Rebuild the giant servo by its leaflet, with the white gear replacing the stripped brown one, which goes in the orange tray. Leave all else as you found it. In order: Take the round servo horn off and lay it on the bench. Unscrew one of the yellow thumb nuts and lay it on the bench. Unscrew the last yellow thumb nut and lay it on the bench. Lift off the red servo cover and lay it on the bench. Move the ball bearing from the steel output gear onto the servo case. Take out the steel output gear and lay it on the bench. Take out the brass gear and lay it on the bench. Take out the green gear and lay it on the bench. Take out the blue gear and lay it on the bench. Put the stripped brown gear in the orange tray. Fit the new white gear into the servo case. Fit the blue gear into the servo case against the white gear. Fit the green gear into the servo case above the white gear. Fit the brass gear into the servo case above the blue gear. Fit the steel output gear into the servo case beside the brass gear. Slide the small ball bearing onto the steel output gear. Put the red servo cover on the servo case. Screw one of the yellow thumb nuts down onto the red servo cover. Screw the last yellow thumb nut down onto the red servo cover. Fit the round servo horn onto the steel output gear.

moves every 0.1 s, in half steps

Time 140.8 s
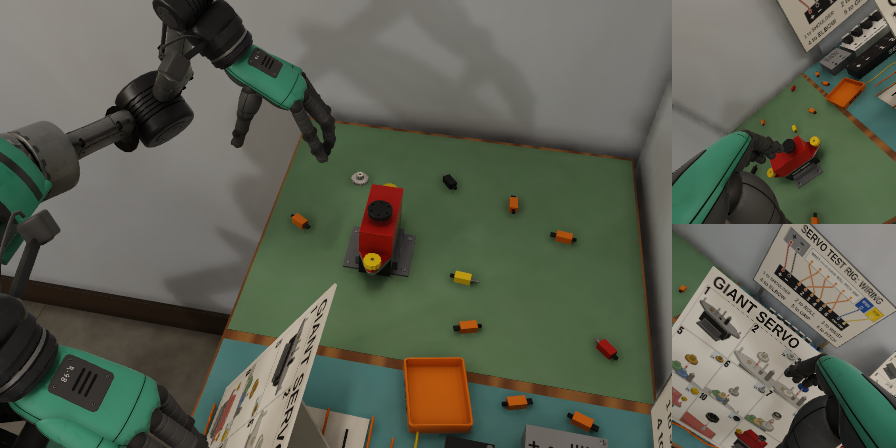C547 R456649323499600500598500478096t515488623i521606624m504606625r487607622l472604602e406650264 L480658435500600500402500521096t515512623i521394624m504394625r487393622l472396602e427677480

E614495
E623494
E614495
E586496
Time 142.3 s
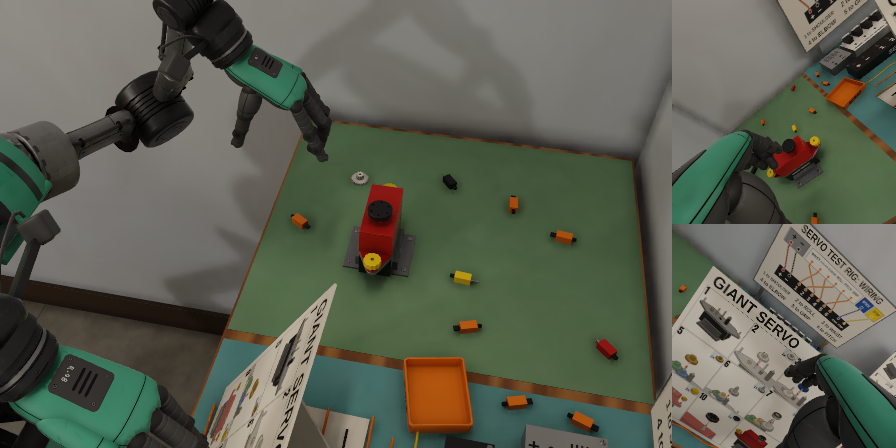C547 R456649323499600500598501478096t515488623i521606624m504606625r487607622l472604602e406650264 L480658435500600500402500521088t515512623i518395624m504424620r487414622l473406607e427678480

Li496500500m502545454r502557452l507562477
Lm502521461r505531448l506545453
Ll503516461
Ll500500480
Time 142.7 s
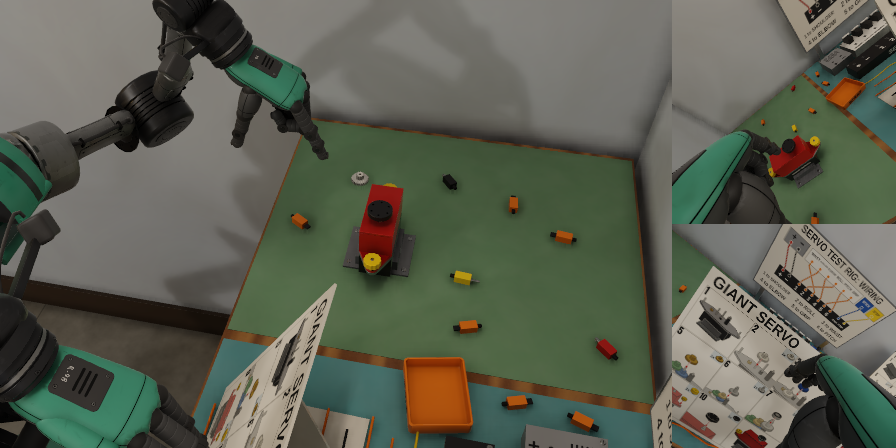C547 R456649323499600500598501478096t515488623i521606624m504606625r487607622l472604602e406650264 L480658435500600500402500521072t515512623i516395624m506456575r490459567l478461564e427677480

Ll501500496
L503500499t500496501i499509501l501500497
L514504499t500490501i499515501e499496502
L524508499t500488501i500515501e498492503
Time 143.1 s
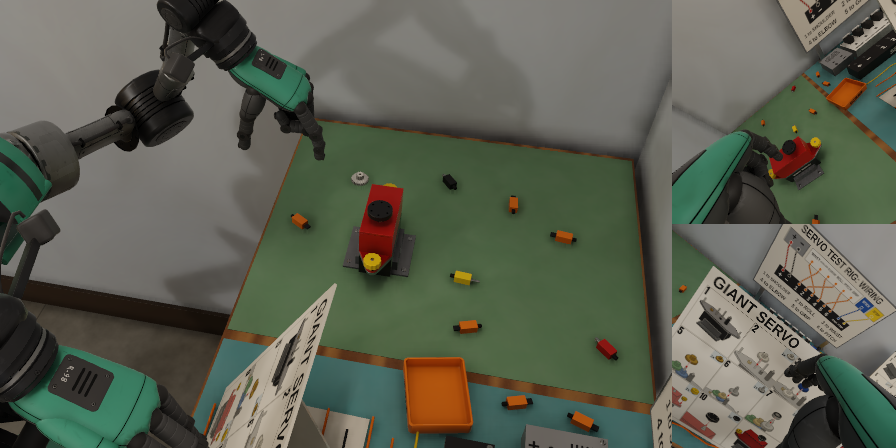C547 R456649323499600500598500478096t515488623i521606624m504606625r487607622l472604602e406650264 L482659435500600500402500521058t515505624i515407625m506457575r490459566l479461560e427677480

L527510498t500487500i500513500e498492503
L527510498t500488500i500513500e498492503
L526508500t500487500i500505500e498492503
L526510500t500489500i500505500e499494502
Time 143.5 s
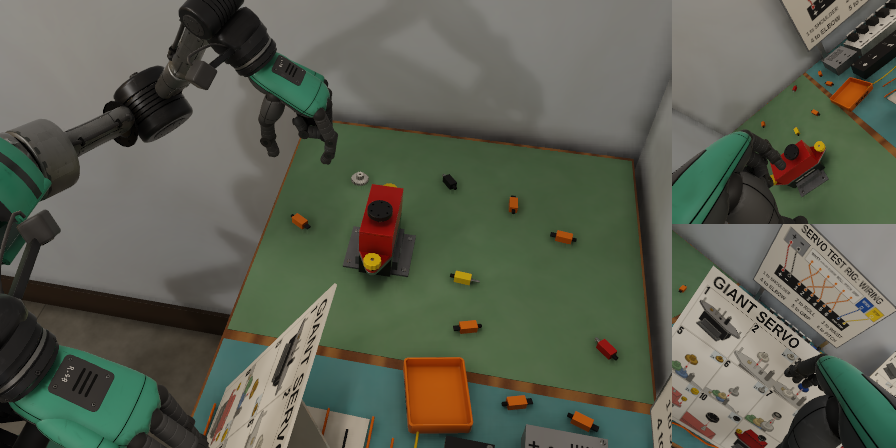C547 R456649323499600500598501478096t515488623i521606624m504606625r487607622l472604602e407650264 L487661434499600500402499521038t515491624i515420625m506457575r490459566l479461560e427676480

L527510498t500492500i501509500m500500499r500500499l500500499e500494500
L527510498t500501500i500501500m499500500r499500500e500494500
L527510498t500499500i499500500e500494500
L527512498i500498500e500496500
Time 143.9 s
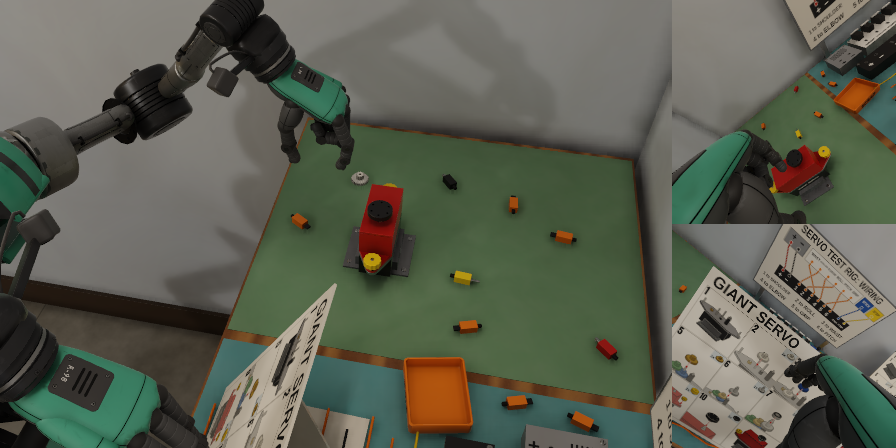C547 R456649323499600500598500478096t515488623i521606624m504606625r487607622l472604602e406650264 L494663434499600500402499521031t515486624i515423625m506457574r490460566l479461559e427674480

L524512499e499496502
L524512499m501500500e503498499
L526512500t500499500
L527512498
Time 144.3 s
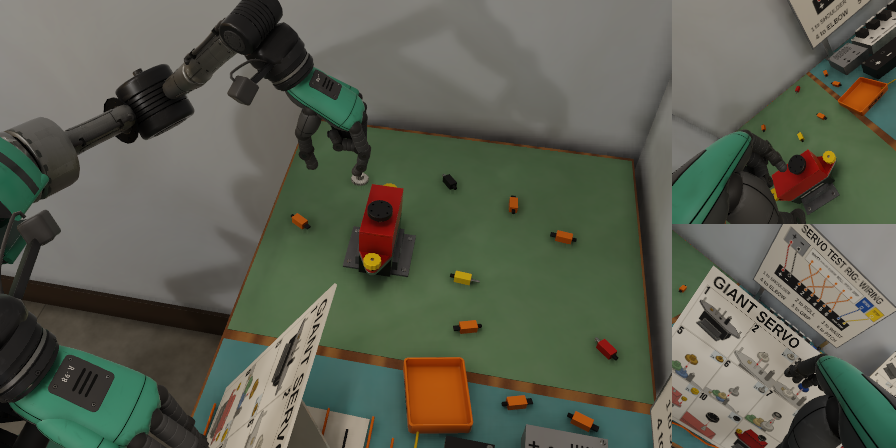C547 R456649323499600500598501478096t515488623i521606624m504606625r487607622l472604602e406650264 L499666434499600500402499521029t515484624i515423625m506457574r490460566l479461559e428674480

L525514497
L524514499501498498500
L523516500
L522516499
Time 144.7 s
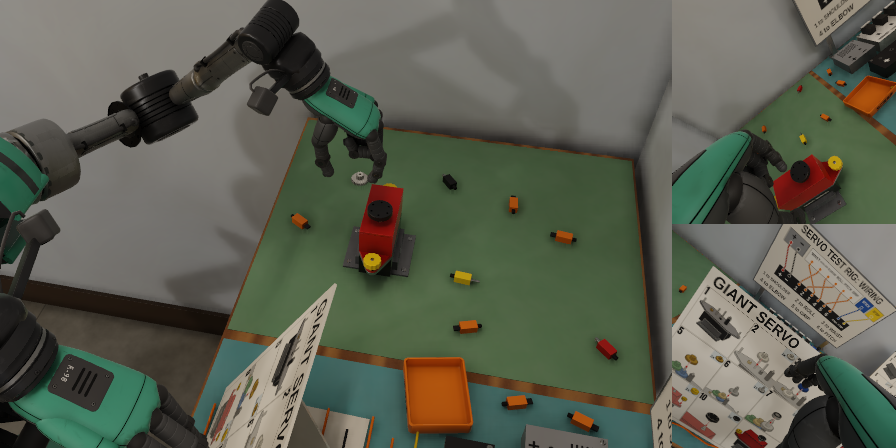C547 R456649323500600500598500478096t515488623i521606624m504606625r487607622l472604602e406650264 L504669434500600501402500520029t515484624i515423625m507457574r490460566l479461559e430675478

L523520498
L520520498
L514522499
L510524499
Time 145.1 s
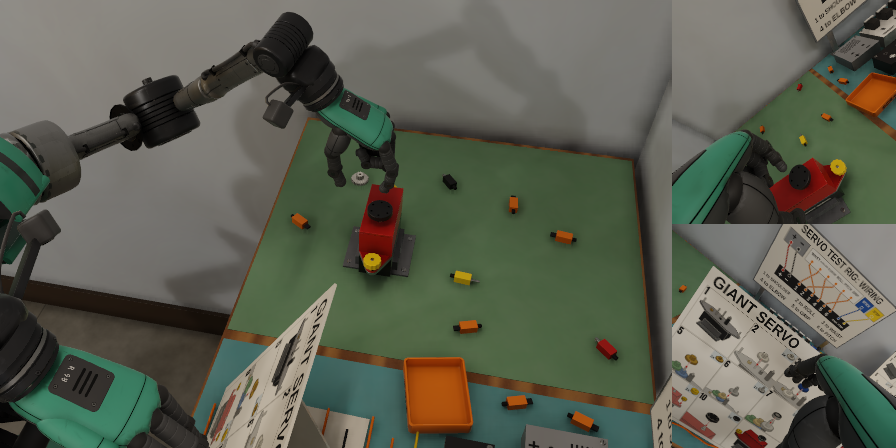C547 R456649323499600500598501478096t515488623i521606624m504606625r487607622l472604602e406650264 L508674433500600501402500521029t515484624i515423625m507457574r490460566l479461559e431677477

L504522500
L500516500
hold
hold
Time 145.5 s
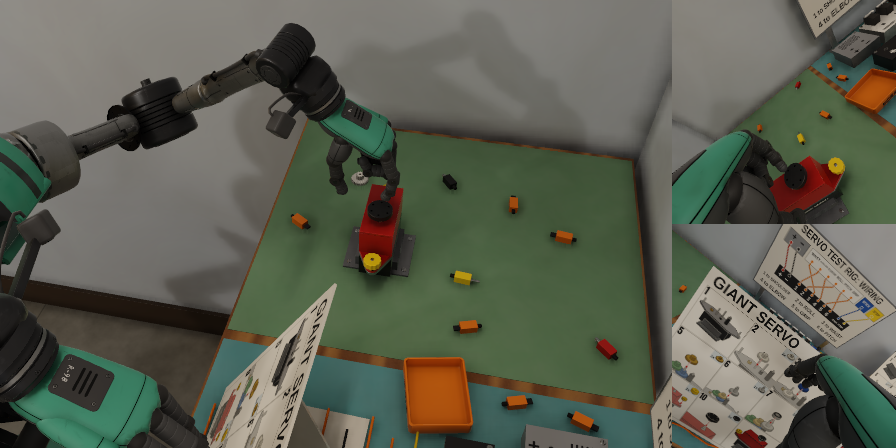C547 R456649323499600500598501478096t515488623i521606624m504606625r487607622l472604602e406650264 L509677433500600501402500520029t515484624i515423625m507457574r490460566l479461559e430678478

hold
L500500500
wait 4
L499500497
L496502495
L494506494
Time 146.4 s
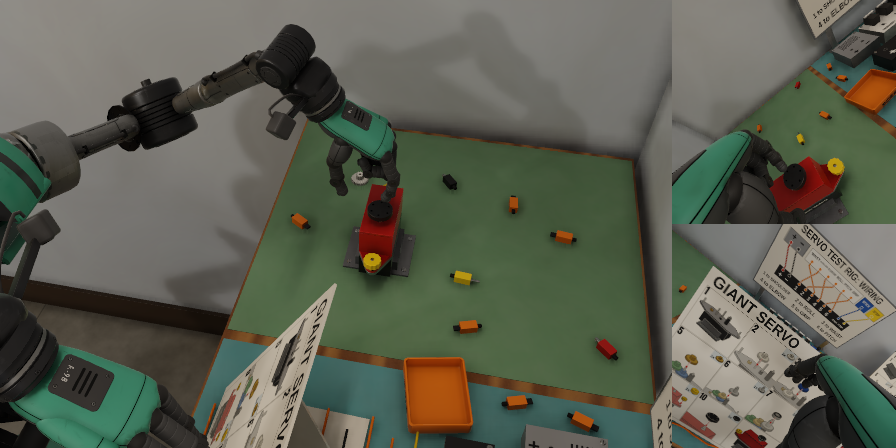C547 R456649323499600500598501478096t515488623i521606624m504606625r487607622l472604602e406650264 L509677433500600501402500520029t515484624i515423625m507457574r490460566l479461559e430678478

L497508498
L498510499
L500512500
L500512500
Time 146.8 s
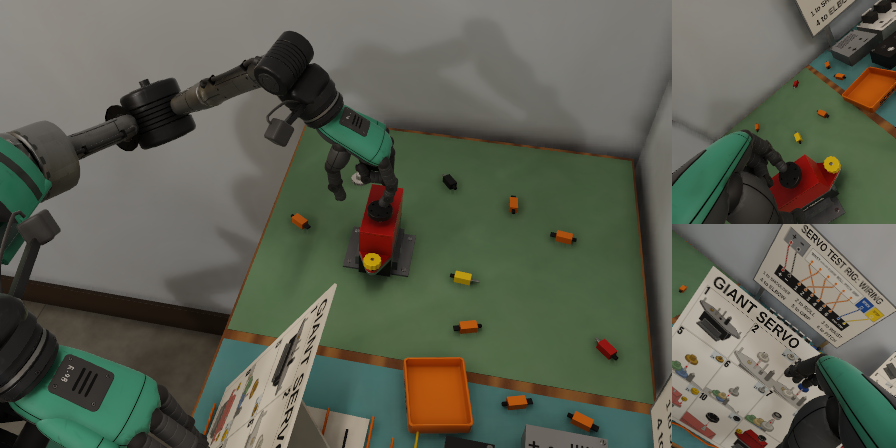C547 R456649323499600500598501478096t515488623i521606624m504606625r487607622l472604602e406650264 L508679432500600501402500521029t515484624i515423625m507457574r490460566l479461559e429679479

L500512500
L498512499
L498510499
L500498500
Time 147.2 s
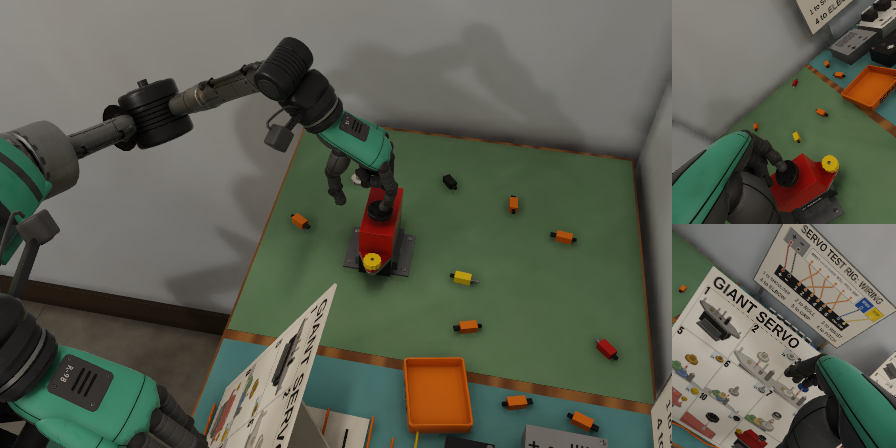C547 R456649323500600500598500478096t515488623i521606624m504606625r487607622l472604602e406650264 L508681432501600501402501520029t515484624i515422625m507457574r490460566l479461559e428679479

hold
hold
hold
hold
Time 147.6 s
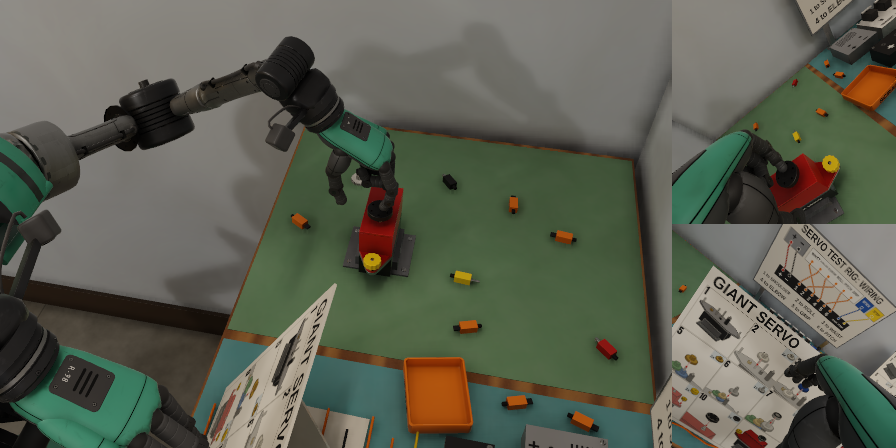C547 R456649323499600500598501478096t515488623i521606624m504606625r487607622l472604602e406650264 L508681432500600501402500520029t515484624i515423625m507457574r490460566l479461559e428679479

hold
L510498499497498501500
L521498496
L530502497
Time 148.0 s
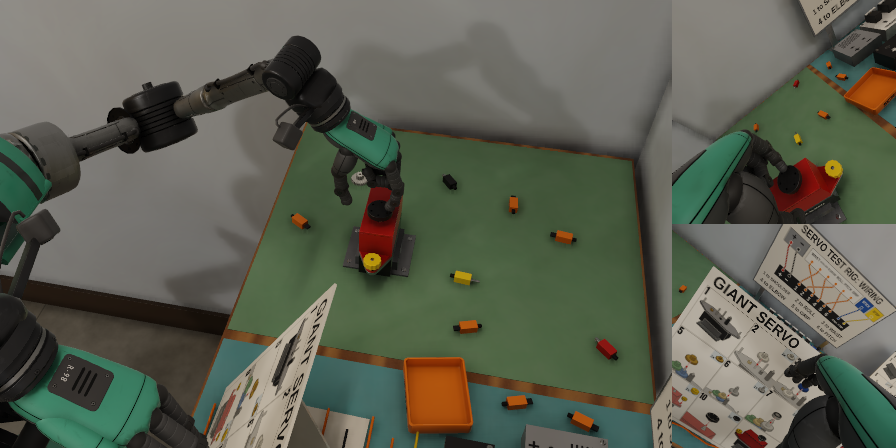C547 R456649323500600500598500478096t515488623i521606624m504606625r487607622l472604602e406650264 L511681432500600499402500520029t515484624i515423625m507457574r490460566l479461559e430679477

L533506499
L523512498
L508518498
L500514500
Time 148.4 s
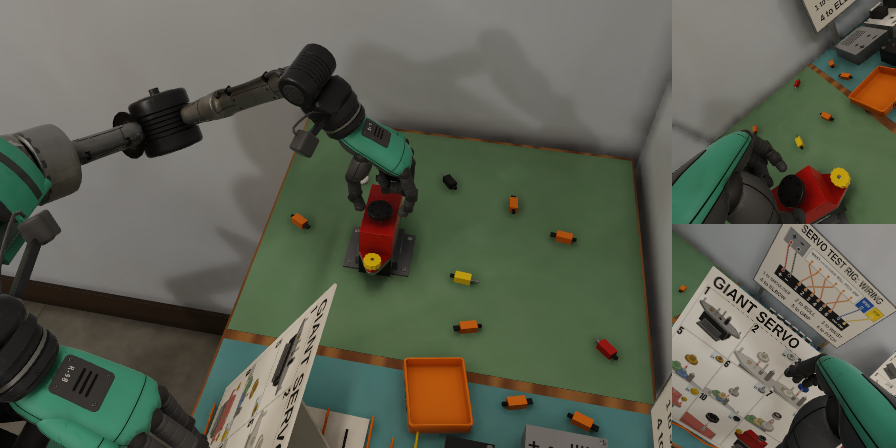C547 R456649323499600500598501478096t515488623i521606624m504606625r487607622l472604602e406650264 L515684431500600499402500520029t515484624i515423625m507457574r490460566l479461559e432681475

hold
hold
Lt500497500i500502500
Lt500495500i500505500
hold
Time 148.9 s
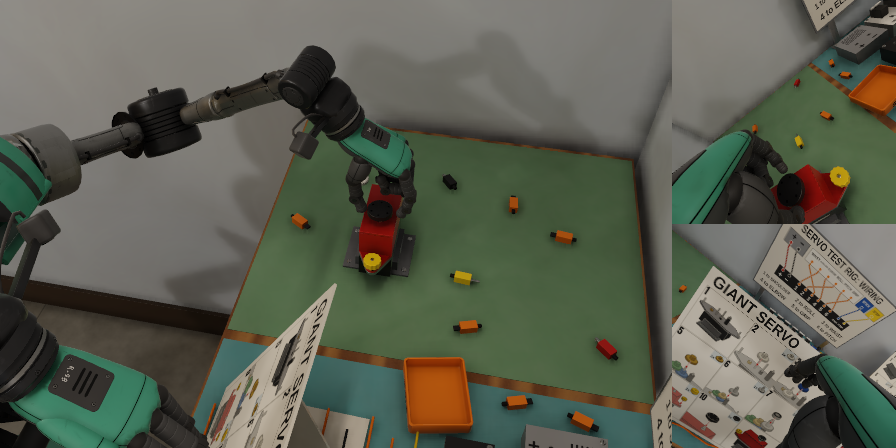C547 R456649323499600500598501478096t515488623i521606624m504606625r487607622l472604602e406650264 L515684432500600499402500520024t515481624i515426625m507457574r490460566l479461559e431681475

Lt500496500i500504500
Lt500496500i500504500
Lt500496500i500504500
Lt500501500i500505500
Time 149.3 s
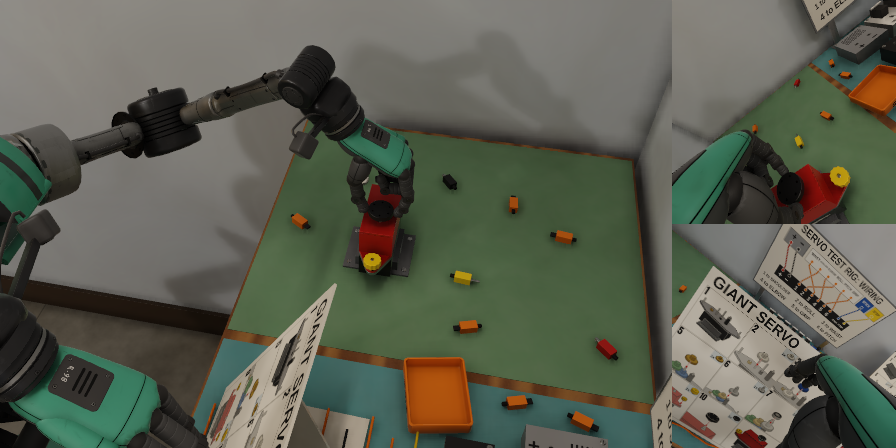C547 R456649323499600500598500478096t515488623i521606624m504606625r487607622l472604602e406650264 L515684432500600499402500520020t515478625i515429625m507457574r490460566l479461559e431681475

Lt500496499i500504499
Lt501487497i501511497m500500497r500500497l500500498
Lt501479495i502517495l501500497
Lt501479495i502517495m500500497r500500497
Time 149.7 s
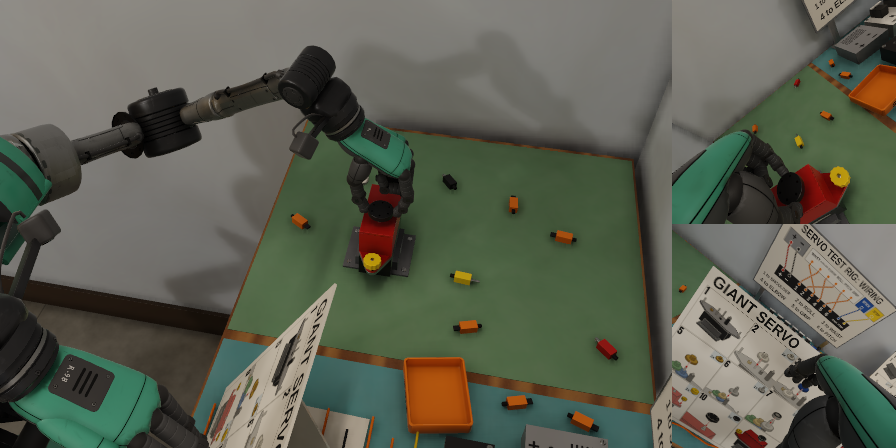C547 R456649323499600500598501478096t515488623i521606624m504606625r487607622l472604602e406650264 L515684432500600499402500520017t515477624i515432625m507457572r490460563l479461557e431681475

Lt501479495i502518495m500500497r500500497l501499497
Li503519495m500500497
Lm500500497r500500497l500500498
Lm500500497r500499497l500500498
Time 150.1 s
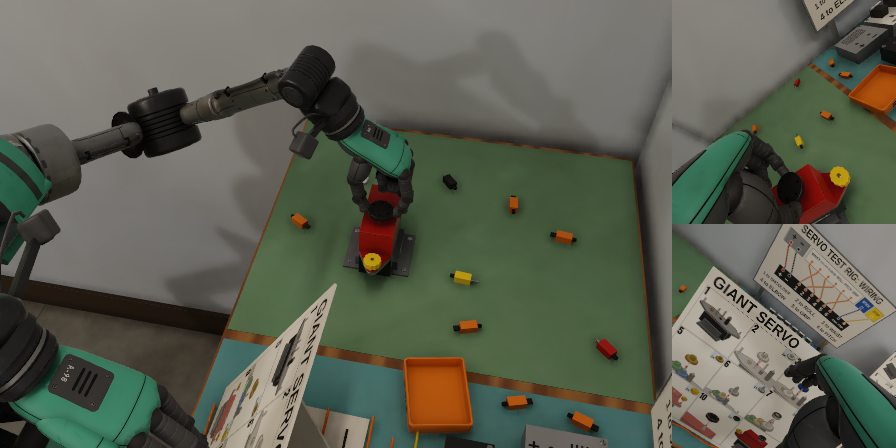C547 R456649323499600500598500478096t515488623i521606624m504606625r487607622l472604602e406650264 L515684432500600499402500520017t515476624i516431625m507456568r490460560l479460554e431681475

hold
Li502519494m500500497r500499497l500499498
hold
L499498502
Lt503480494m500499498r500499499l500499499
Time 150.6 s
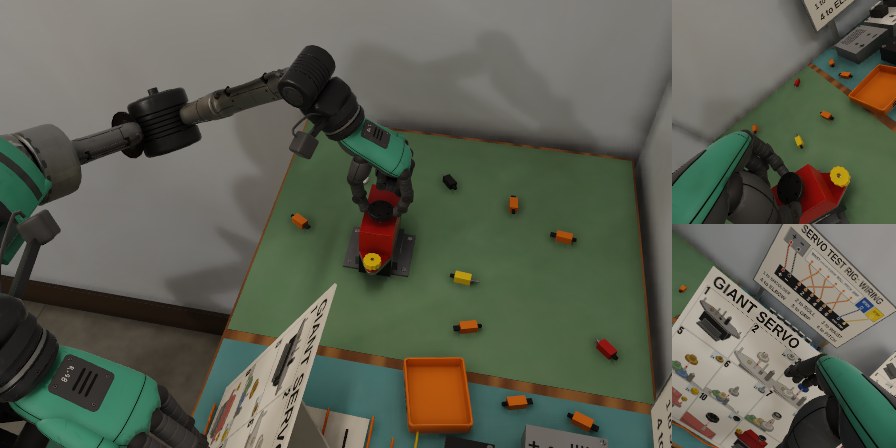C547 R456649323499600500598501478096t515488623i521606624m504606625r487607622l472604602e406650264 L515684432500600499402500520017t515476624i515432625m507456564r490459557l478459552e431681475

hold
hold
hold
hold
L500492500
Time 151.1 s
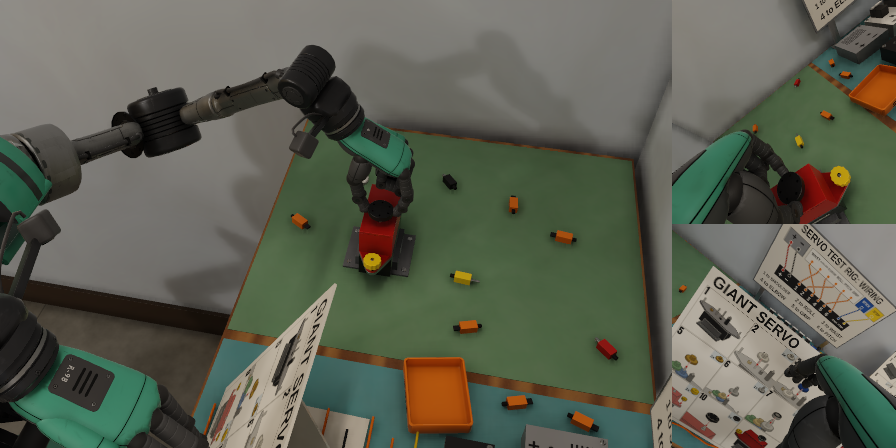C547 R456649323499600500598501478096t515488623i521606624m504606625r487607622l472604602e406650264 L515684432500600499402500520018t516476624i515431625m507455563r490458556l478458551e431681476

L500488500
L498482499
L498476499
L498476499
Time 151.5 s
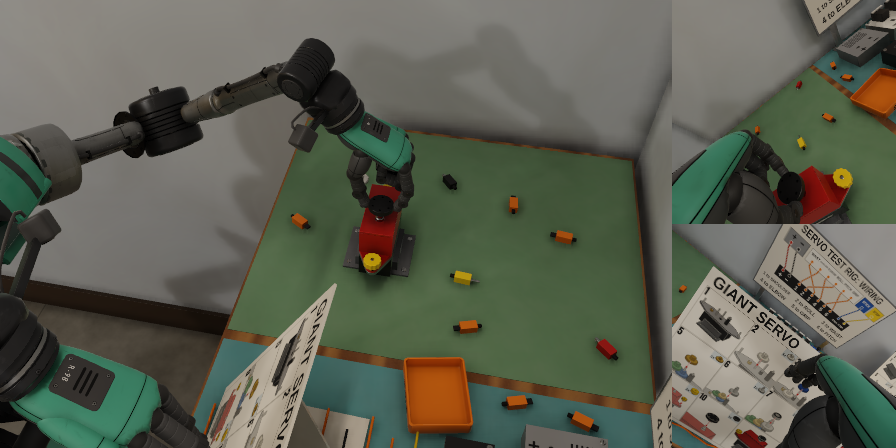C547 R456649323499600500598501478096t515488623i521606624m504606625r487607622l472604602e406650264 L515682432500600499402500520018t516476624i515432625m507455563r490458556l478458551e432680475

L500478496
L505480484
L511486467
L521508440
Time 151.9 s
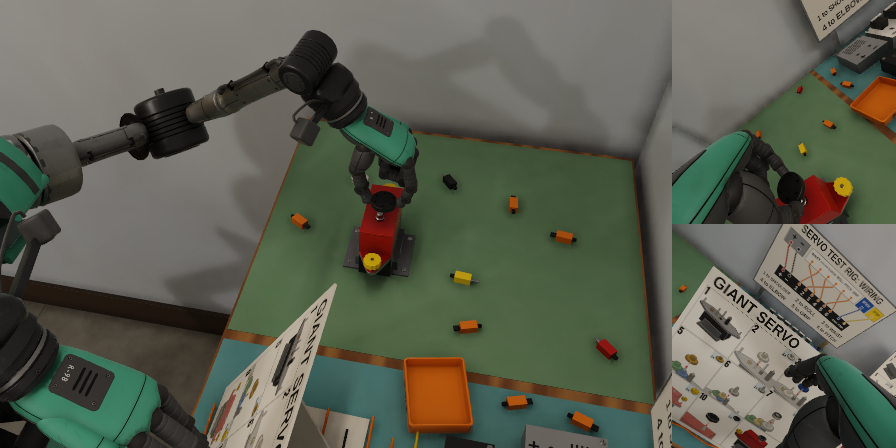C547 R456649323499600500598500478096t515488623i521606624m504606625r487607622l472604602e406650264 L516677429500600499402500520018t516476624i515432625m507455563r490458556l478458551e436679471

L528534421t501480495r500499499
L529560415
L527572422
L522584434
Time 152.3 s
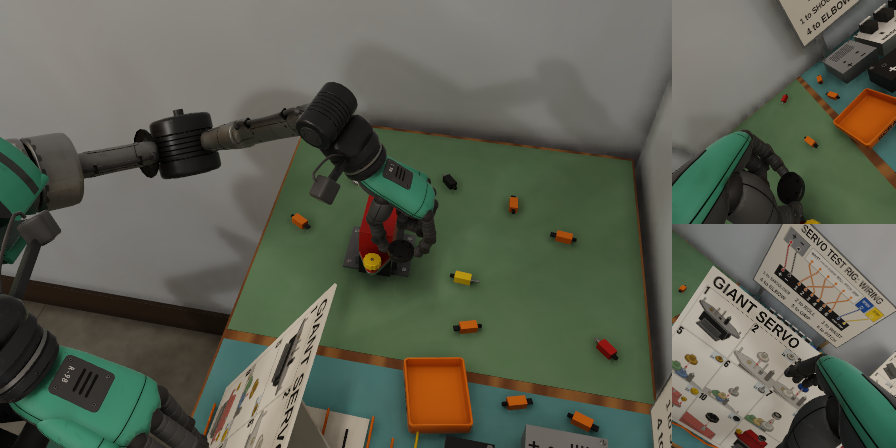C547 R456649322499600500598501478096t515488623i521606624m504606625r487607622l472604602e406650264 L522688412499600499402499520018t516476624i515432625m507455563r490457556l478458551e442683462

L518590448
L512582465
L504568482e490522501
L501546494
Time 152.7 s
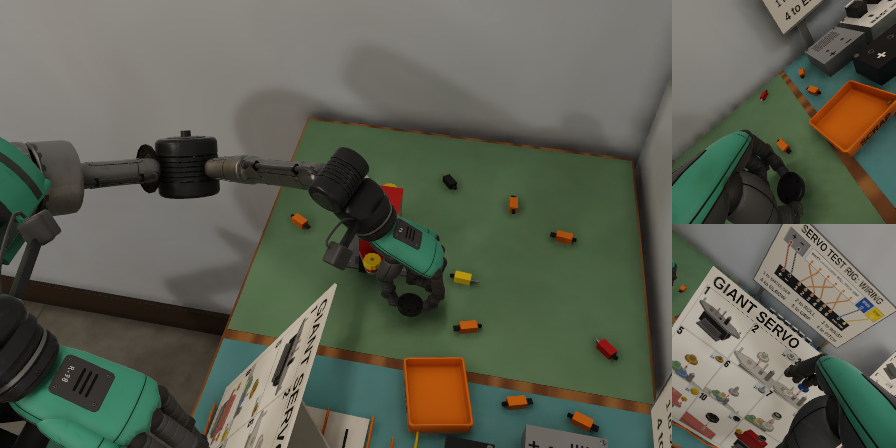C547 R456649323499600500598501478096t515488623i521606624m504606625r487607622l472604602e406650264 L525705404499600499402499520018t516476624i515432625m507455563r490457556l478458551e441690459

L500530500
hold
hold
hold
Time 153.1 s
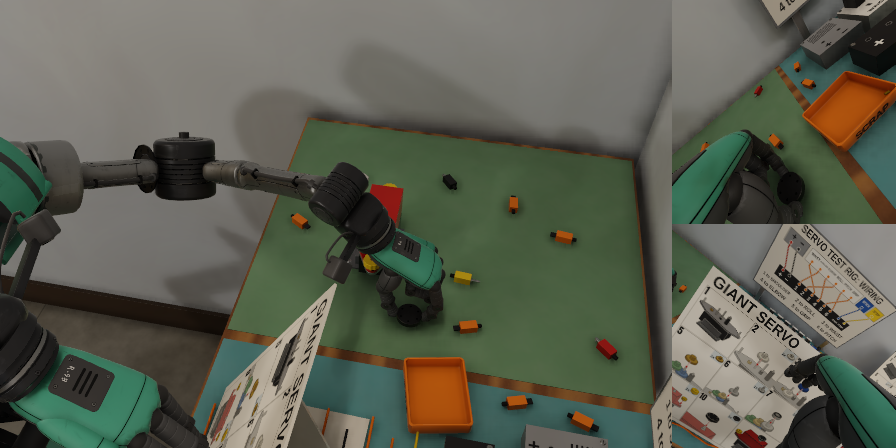C547 R456649323499600500598501478096t515488623i521606624m504606625r487607622l472604602e406650264 L525709404500600499402500520018t516476624i515432625m507455563r490457556l478458551e440691460

hold
L498502499
L500506500
L500512500
L500500500
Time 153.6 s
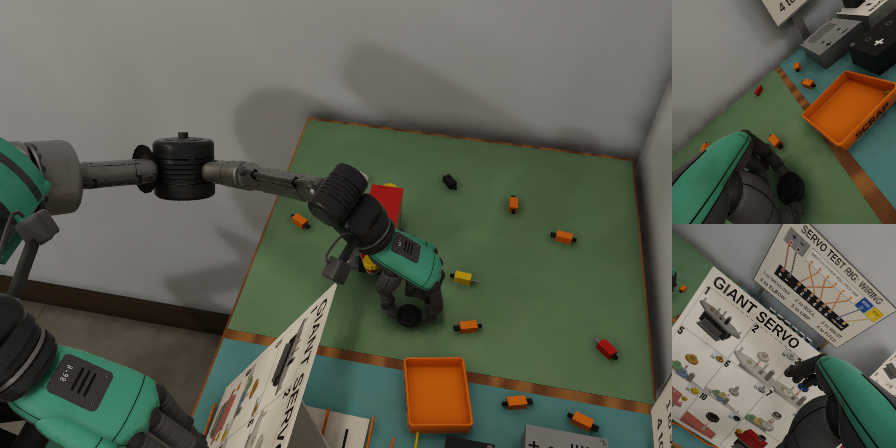C547 R456649323500600500598500478096t515488623i521606624m504606625r487607622l472604602e406650264 L525709404500600499402500520018t515477624i515432625m507455563r490457556l478458551e440691460

hold
L500500500
hold
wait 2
Lt500481495i502518495
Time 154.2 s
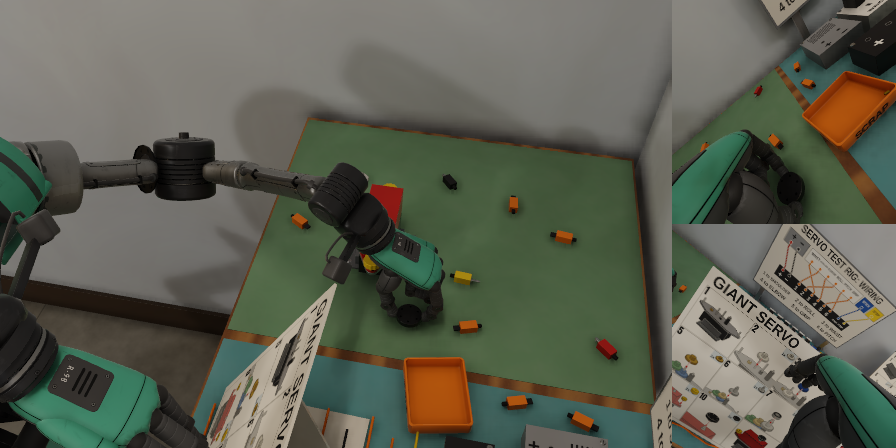C547 R456649323499600500598500478096t515488623i521606624m504606625r487607622l472604602e406650264 L525709404500600499402500520018t516476624i515432625m507455563r490457556l478458551e440691460

Lt500491498i501509498
Lt501500500i501500500
Lt501501500i501499500
Lt500501500i500499500
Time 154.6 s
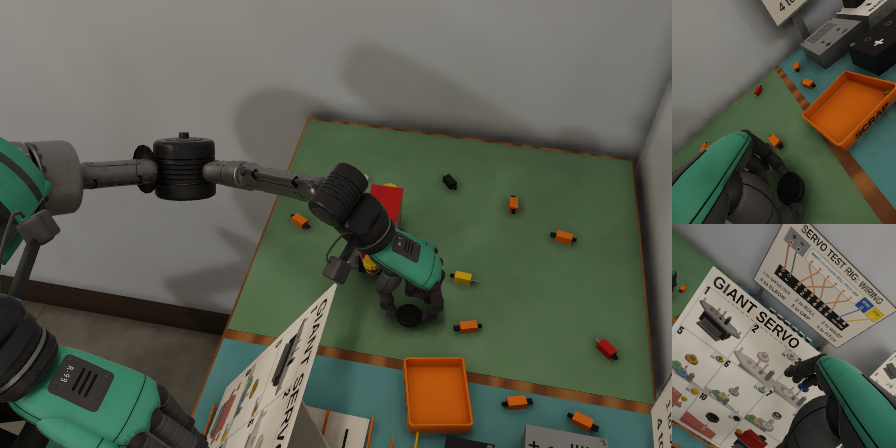C547 R456649323499600500598500478096t515488623i521606624m504606625r487607622l472604602e406650264 L525709404500600499402500520020t516478624i516430625m507455563r490457556l478458551e440691460

Lt500502500i500498500
Lt500503500i500497500
Lt500504500i500497500
Lt500502500m500501504r500501502l500501501
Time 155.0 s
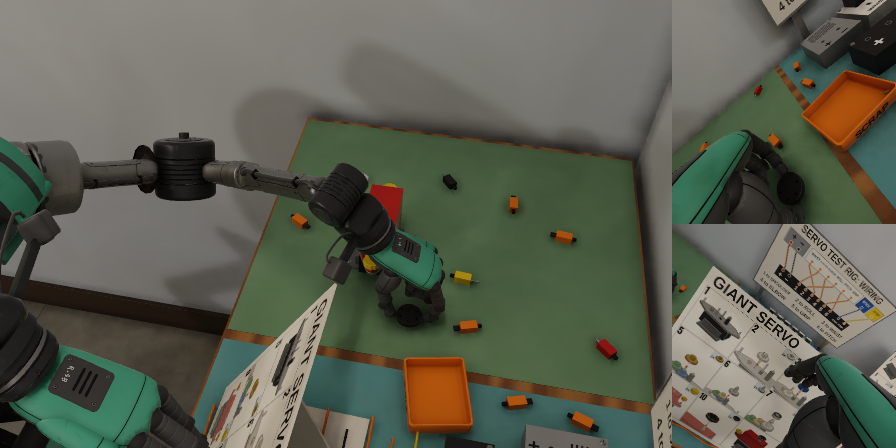C547 R456649323499600500598501478096t515488623i521606624m504606625r487607622l472604602e406650264 L525709404500600499402500520024t516481624i515428625m507455563r490457556l478458551e440691460

Li500498500m500501507r500502506l500501503
Lm500501507r500501505l501503504
L500492500m500500506r500501503l501501505
L500480500t500499500m499500505r500501506l501501505
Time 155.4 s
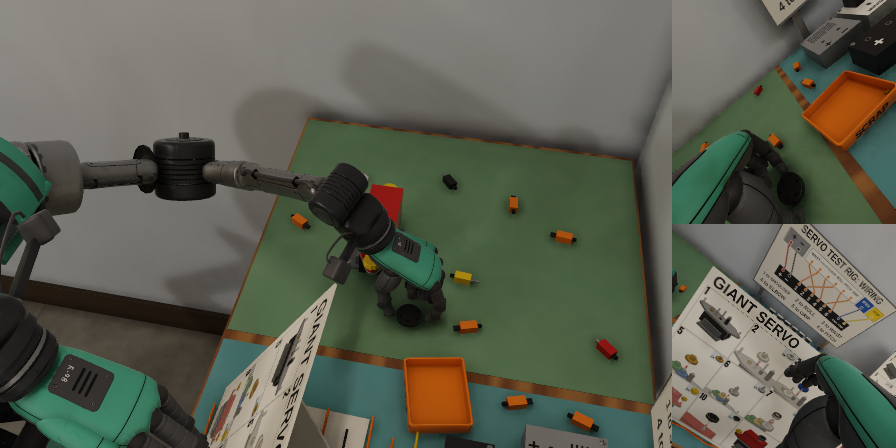C547 R456649323499600500598500478096t515488623i521606624m504606625r487607622l472604602e406650264 L525709404500600499402500520026t515482624i515425625m507457570r490459561l478461555e440691460

L496460502504502498500t500495500i500504500r500501505l500500504
L489442507509504494500
L477430519515506491500t500495500i500504500
L462426531520510487500t499496500i499504500
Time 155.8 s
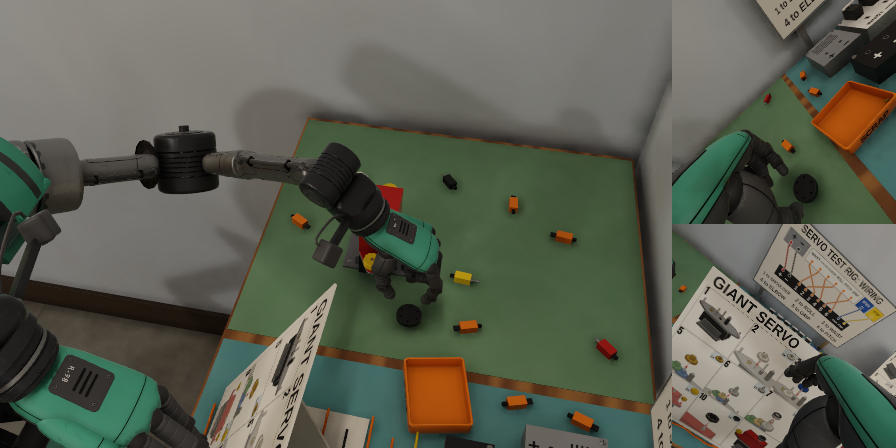C547 R456649322499600500598501478096t515488623i521606624m504606625r487607622l472604602e406650264 L523698406504600505402502522019t516477624i516429625m506457574r490460566l478461559e441687461

L449436544523512486500t499496500i499504500
L441454553523512486500t500499500i500502500
L446482549518508490500t501492498i501509498m500500499r500500499l501500499
L461508537513506494500t500497499i500504499m500499500r499500500l501500500
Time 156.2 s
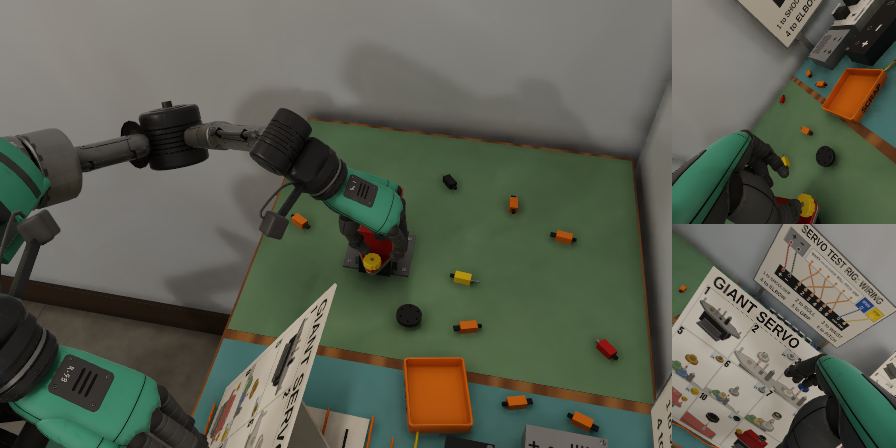C547 R456649323499600500598501478096t515488623i521606624m504606625r487607622l472604602e406650264 L512688416515597519405509530013t515473624i515433625m506457574r490460566l478461559e434683471

L480522521t501491498i501509498m500499498r500500498l501500499
L493518507503502499500t500500501i500500501m500500501r500500501l500500501
L499508502t500493499i501507499m500500499r500500498l500499499
Lt499506501i499495501m500500502r500500501l500500501
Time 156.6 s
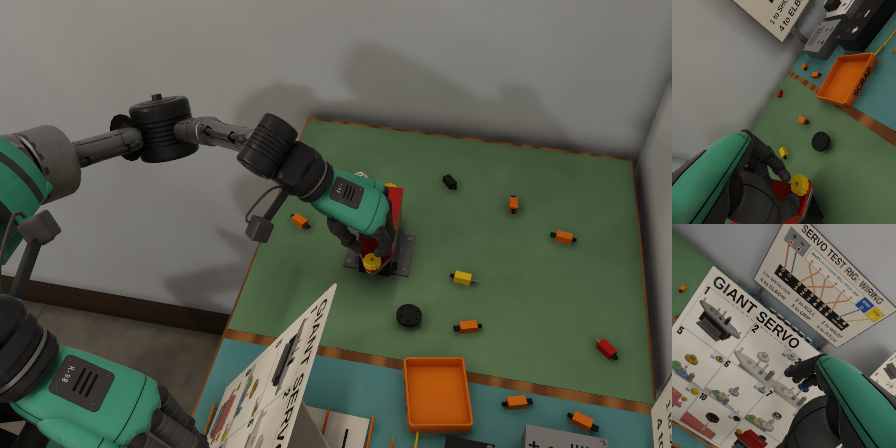C547 R456649323499600500598501478096t515488623i521606624m504606625r487607622l472604602e406650264 L510692419516596522406509532006t516468623i516438625m506457573r490460565l479461559e431684475

Lm500500501
hold
hold
L498502499
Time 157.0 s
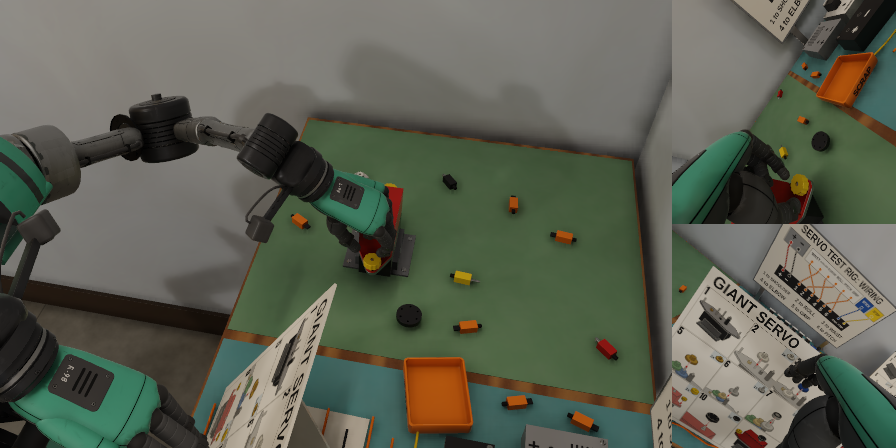C547 R456649323499600500598500478096t515488623i521606624m504606625r487607622l472604602e406650264 L510692419516596522406509532012t515473624i515434625m506457574r490460566l479461560e431684475

L497504498
L498508499
L498510499
L500512500
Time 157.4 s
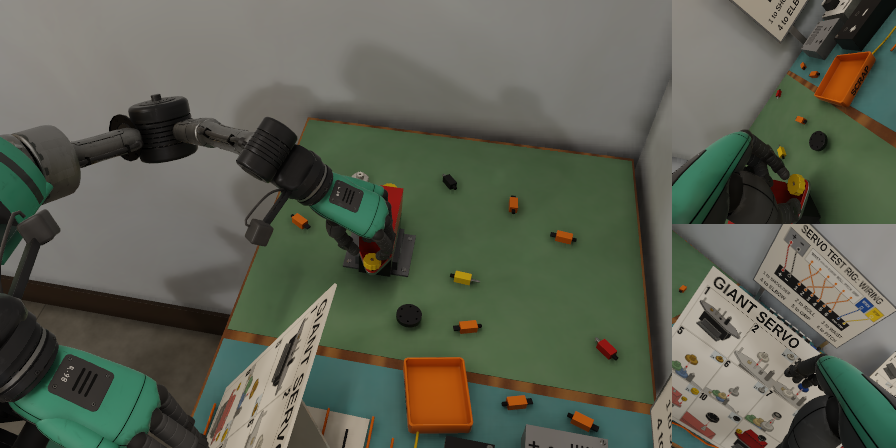C547 R456649323499600500598500478096t515488623i521606624m504606625r487607622l472604602e406650264 L510693418516596522406509532013t515473624i515434625m506457574r490460566l479461560e430684475

L500512500
L500512500
L500498500
L500498500i500498501
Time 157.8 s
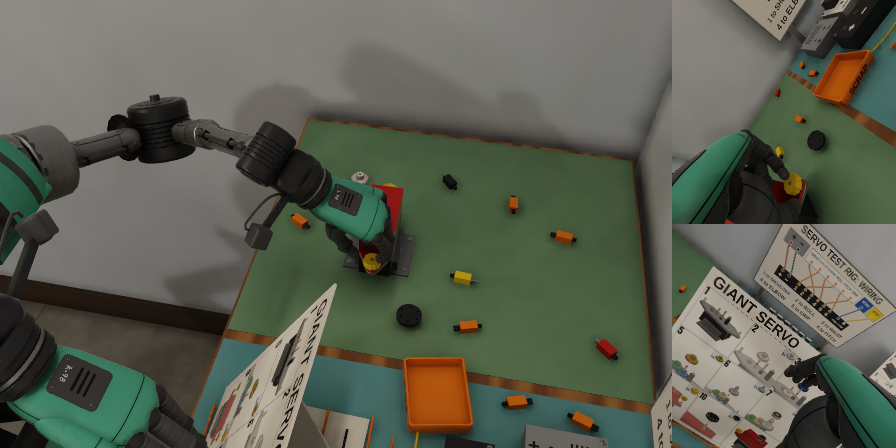C547 R456649323500600500598500478096t515488623i521606624m504606625r487607622l472604602e406650264 L509694418517596522406509532013t515473624i515434625m506457574r490460566l479461560e430684475

hold
Li500499500
hold
hold
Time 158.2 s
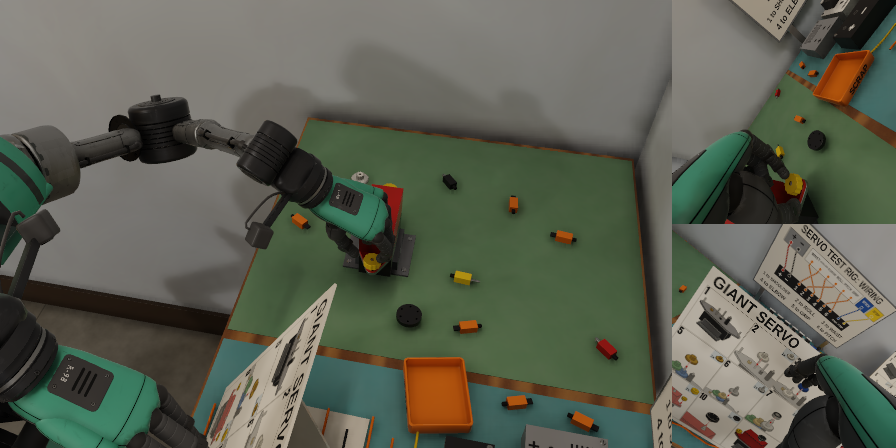C547 R456649323499600500598500478096t515488623i521606624m504606625r487607622l472604602e406650264 L510694418516596522406509532013t515473624i515433625m506457574r490460566l479461560e430684475

L502498482
L504498467
L504506467
L500516481
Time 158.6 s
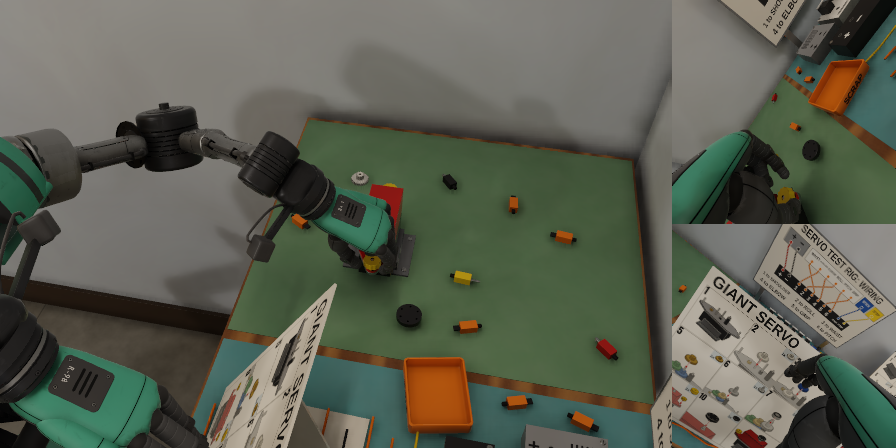C547 R456649322499600500598501478096t515488623i521606624m504606625r487607622l472604602e406650264 L510694414516596522406508532013t515473624i515433625m506457574r490460566l479461560e433686472

L483516504
L470508522
L484500526
L507500519499498502500
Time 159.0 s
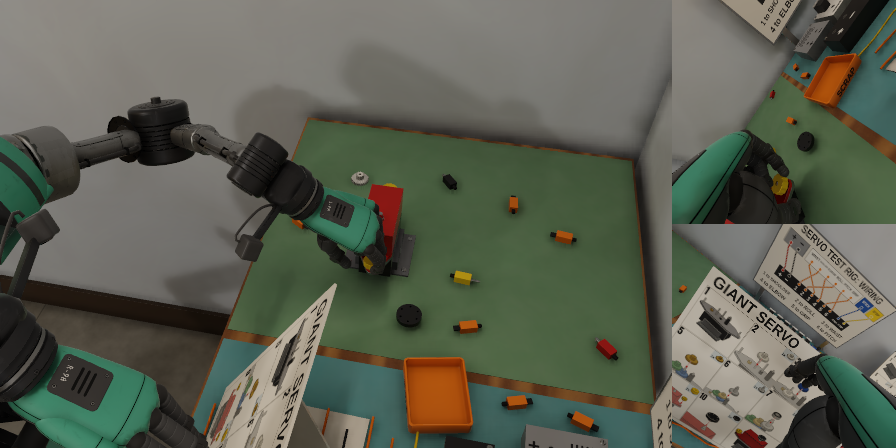C547 R456649323500600500598500478096t515488623i521606624m504606625r487607622l472604602e406650264 L507697416517596522406509533015t515473624i516430626m506457574r490460566l479461560e429686475

L518500520i499503500
L515500526i498503500
L504500531
L499500528i499507499
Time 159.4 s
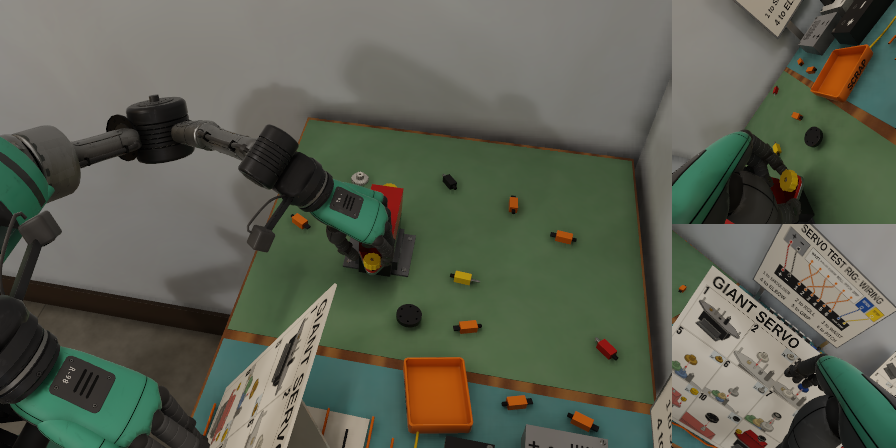C547 R456649322499600500598501478096t515488623i521606624m504606625r487607622l472604602e406650264 L509697420516596522405508531016t515473624i514428626m506457574r490460566l479461560e429685476

L512498519i500509498
L529496506i501510498
L537496490i500505499
L533496481i500499500
